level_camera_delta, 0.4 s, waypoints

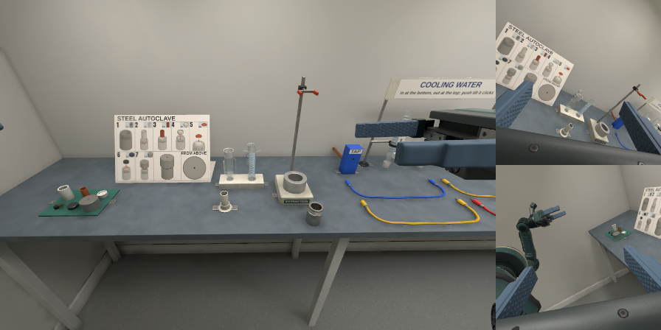R 157 91 210, -98 12 18, 20 19 96, 110. L -362 101 230, 22 7 97, 89 -41 -17, 110. Base. Head -4 31. Camera 520, 0 51 86, 100 0 0

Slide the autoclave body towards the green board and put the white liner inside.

R501500500 L500499501 B534561479
